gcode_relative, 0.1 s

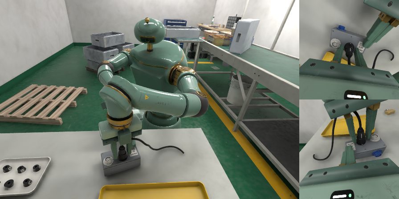R 591 356 59, 37 84 -40, 92 -40 0, 0. L 644 372 70, 1 -1 -100, -95 31 -1, 33. Camera 821 659 466, -61 -60 -52, -72 69 4

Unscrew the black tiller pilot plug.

T2 G91 G1 X-0.3 Y-0.2 Z0.4 A0.0 B0.0 C-0.2 S33.5
